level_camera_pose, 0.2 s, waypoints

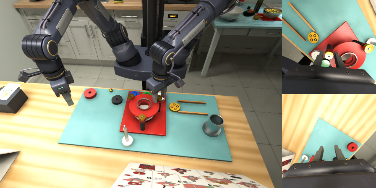R -296 452 403, 0 100 0, -48 0 88, 37. L 66 516 457, 0 100 0, -79 1 -61, 37. Base. Camera 1495, -2 73 68, 100 3 0
R426613351500600500452500588037 L516629364500600500421501439037 B500500500

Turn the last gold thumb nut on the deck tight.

L516629364500600500421501439014
